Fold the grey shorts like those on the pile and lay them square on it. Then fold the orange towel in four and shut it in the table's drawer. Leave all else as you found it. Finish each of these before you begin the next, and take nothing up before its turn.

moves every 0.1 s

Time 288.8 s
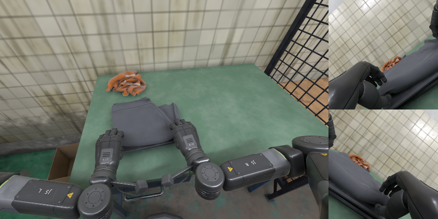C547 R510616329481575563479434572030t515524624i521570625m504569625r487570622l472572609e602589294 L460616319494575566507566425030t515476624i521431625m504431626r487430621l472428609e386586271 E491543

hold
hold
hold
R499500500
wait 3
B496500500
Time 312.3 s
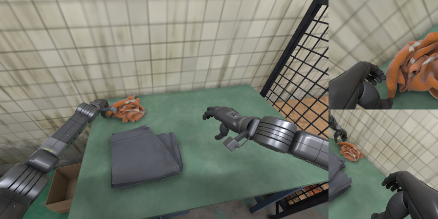C544 R544606338486594531463466586070t515504624i521589625m504589625r487590622l473589609e629576263 L416643397495595531515531406045t515483624i521423625m504423626r488422621l472421609e405600282 E491543

R500516499e500520500 Le493515501
R499513499e500517500 L500499500500500500500e494512502
R499510499e500514500 L500500499e496509502
R499505499e499510500 Le498506501
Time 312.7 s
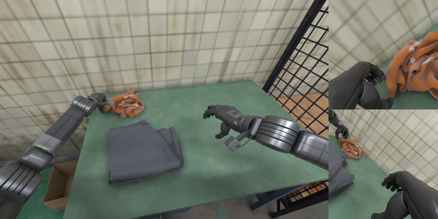C545 R545605336486594531463466586070t515504624i521589625m504589625r487590622l473589609e629575262 L416636395495595530515531406045t515483624i521423625m504423626r488422621l472421609e403597281 E491543

Re500506499 L499498499500500500500
L499500499
hold
hold
hold
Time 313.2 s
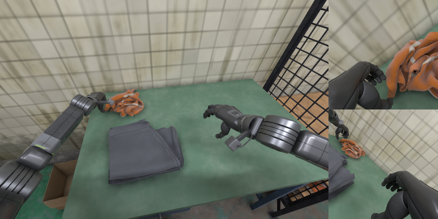C545 R545604336486594531462466586070t515504624i521589625m504589625r487590622l473589609e629576261 L416635395495595530515531406045t515483624i521423625m504423626r488422621l472421609e403597281 E491543

L500501499498500500500
L500502500495500499500
L500503501492500499500
L500504502490500498500
